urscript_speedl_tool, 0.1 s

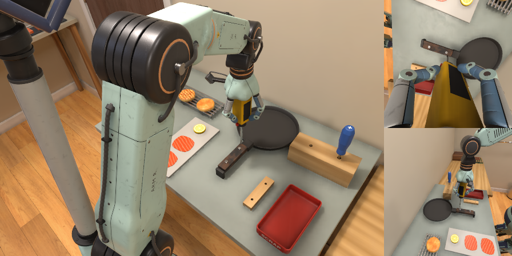R 79 572 609, 1 100 3, 81 -2 58, 40, tips 0 -25 145, 26 15 146, -25 15 146. Base. Camera 768, -8 70 71, 99 12 0

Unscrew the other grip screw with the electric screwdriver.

speedl(in_tool([-0.138, 0.138, -0.067, 0.03, -0.03, -0.20]), a=5)
rq_move(211)
set_thumb([0.000, 0.000, 0.000])
set_index([0.000, 0.000, 0.000])
set_middle([0.000, 0.000, 0.000])
set_base([0.000, 0.000, 0.00])
